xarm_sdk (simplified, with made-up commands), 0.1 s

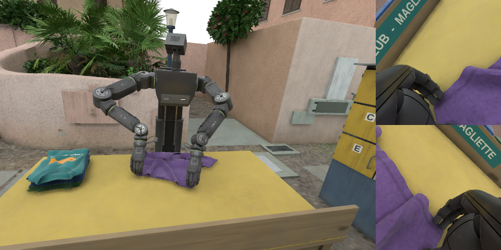R 518 -195 798, 1 0 -100, 99 -13 1, 36, tips 13 15 104, 18 64 105, 4 64 105, -11 64 102, -23 65 92. L 635 35 799, 2 0 -100, -91 42 -2, 35, tips 13 -15 104, 18 -63 105, 4 -63 105, -11 -63 102, -23 -65 91. Base. Camera 1341 -164 1329, -92 22 -32, 20 98 7
right.set_servo_cartesian([517.6, -194.9, 798.1, 179.2, 0.0, 82.4])
right.set_gripper_position(377)
right.move_thumb(13.1, 15.3, 104.5)
right.move_index(17.7, 63.7, 105.3)
right.move_middle(3.7, 63.5, 105.2)
right.move_ring(-10.6, 63.9, 102.2)
right.move_little(-23.3, 65.3, 91.7)
left.set_servo_cartesian([634.8, 34.6, 798.6, -178.9, 0.3, -114.7])
left.set_gripper_position(371)
left.move_thumb(12.6, -15.4, 104.4)
left.move_index(17.8, -63.4, 105.0)
left.move_middle(3.8, -62.9, 105.2)
left.move_ring(-10.6, -63.4, 101.8)
left.move_little(-23.2, -65.1, 91.4)
base.move(0.0, 0.0, 0.0)

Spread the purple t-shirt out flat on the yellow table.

right.set_servo_cartesian([517.2, -194.2, 795.2, 179.2, 0.0, 82.4])
right.set_gripper_position(375)
right.move_thumb(13.0, 15.4, 104.5)
right.move_index(17.7, 63.2, 105.8)
right.move_ring(-10.5, 64.0, 102.1)
right.move_little(-22.7, 65.2, 91.3)
left.set_servo_cartesian([634.8, 34.9, 795.7, -178.9, 0.3, -114.7])
left.set_gripper_position(375)
left.move_thumb(12.5, -15.5, 104.4)
left.move_middle(3.8, -62.8, 105.2)
left.move_little(-23.5, -64.5, 92.2)
